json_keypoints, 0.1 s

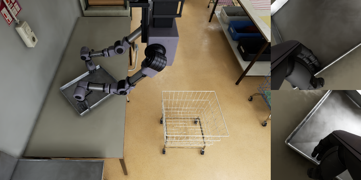R 597 -199 890, 32 -34 -88, -61 64 -47, 27, tips 15 26 125, 22 68 125, 5 68 125, -13 69 122, -33 69 109. L 547 245 892, -33 34 -88, -61 64 47, 26, tips 15 -27 125, 22 -68 125, 5 -68 125, -13 -68 122, -33 -69 109. Base. Camera 128 940 2083, 3 -60 -80, -100 -3 -2
{"right": {"points": [558.5, -158.5, 996.4, 611.5, -214.0, 901.2, 582.9, -183.9, 879.4], "thumb": [15.0, 26.4, 124.7], "index": [22.4, 68.1, 125.4], "middle": [5.0, 68.4, 125.1], "ring": [-12.7, 68.5, 121.8], "little": [-32.6, 68.8, 109.4]}, "left": {"points": [586.2, 203.7, 998.1, 533.3, 259.4, 903.1, 561.1, 230.2, 881.5], "thumb": [15.1, -27.1, 124.8], "index": [22.4, -68.1, 125.4], "middle": [5.0, -67.6, 125.2], "ring": [-12.7, -68.4, 121.7], "little": [-32.7, -69.1, 109.4]}, "base": [0.0, 0.0, 0.000]}

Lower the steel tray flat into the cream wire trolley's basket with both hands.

{"right": {"points": [558.0, -158.3, 984.5, 608.5, -210.6, 887.2, 585.6, -186.5, 869.6], "thumb": [15.0, 31.5, 124.7], "index": [22.4, 63.1, 125.3], "middle": [5.0, 63.3, 125.1], "ring": [-12.7, 63.5, 121.8], "little": [-31.6, 63.8, 109.4]}, "left": {"points": [585.7, 203.2, 985.0, 535.9, 256.0, 887.8, 558.3, 232.5, 870.5], "thumb": [15.1, -32.1, 124.8], "index": [22.4, -63.1, 125.3], "middle": [5.0, -62.5, 125.2], "ring": [-12.7, -63.4, 121.7], "little": [-31.7, -64.0, 109.4]}, "base": [-0.1, -0.1, 0.000]}
